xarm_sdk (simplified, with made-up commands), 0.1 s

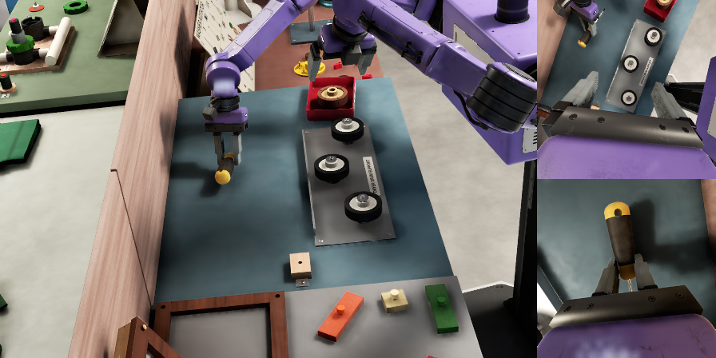R 636 -239 40, 12 29 -95, 92 -38 -1, 30. L 419 -10 345, 9 -49 -87, -100 -1 -9, 94. Base. Camera 819 1413 1123, -13 -81 -57, -97 23 -10
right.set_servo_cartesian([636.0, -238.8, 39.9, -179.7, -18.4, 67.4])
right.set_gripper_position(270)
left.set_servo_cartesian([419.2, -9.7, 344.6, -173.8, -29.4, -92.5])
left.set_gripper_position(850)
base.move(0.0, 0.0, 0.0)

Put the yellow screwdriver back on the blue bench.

right.set_servo_cartesian([637.5, -240.1, 19.7, -180.3, -18.0, 67.5])
right.set_gripper_position(3)
left.set_servo_cartesian([418.5, -9.8, 345.0, -173.8, -29.4, -92.6])
base.move(0.1, 0.0, 0.0)
